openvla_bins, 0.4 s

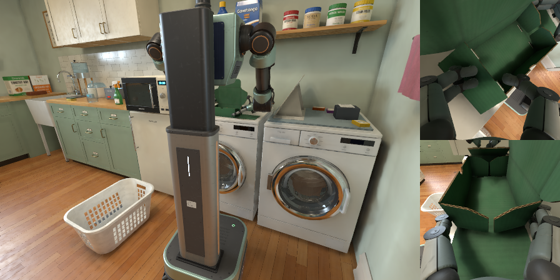R 207 -208 1434, -76 23 60, 52 -35 78, 126, tips 0 -73 145, 12 77 144, -12 75 146. L 33 -290 1506, 56 79 27, 28 12 -95, 38, tips 0 28 130, 12 -27 131, -12 -27 131. Base. Camera 1195, -3 -94 -35

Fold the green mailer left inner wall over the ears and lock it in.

128 128 128 128 128 128 237 128 128 128 128 128 128 128 128 128 121 135 128 65 47 108 80 128 128 128 128 128 128 128 128 128 128 128 128
